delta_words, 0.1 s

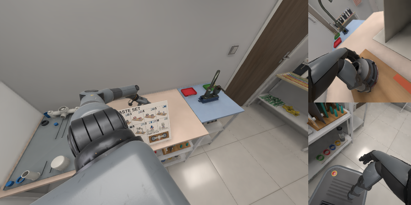R 153 983 -48, -52 85 9, 78 43 46, 96, tips 17 -13 122, 29 106 123, 6 107 125, -18 107 121. L -89 709 619, 2 100 2, -98 3 -18, 81, tips 19 4 123, 28 -93 125, 6 -94 125, -13 -42 56. Base. Head 54 46. Camera 1570, 0 71 70, 100 0 0

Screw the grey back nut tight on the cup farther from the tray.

R away 2 tipaway 0t500500500i500500500m500500500r500500500 L down 6 away 2 cw 2 close 15t501446493i498527499m500525496r500500501 B500500500 E499500
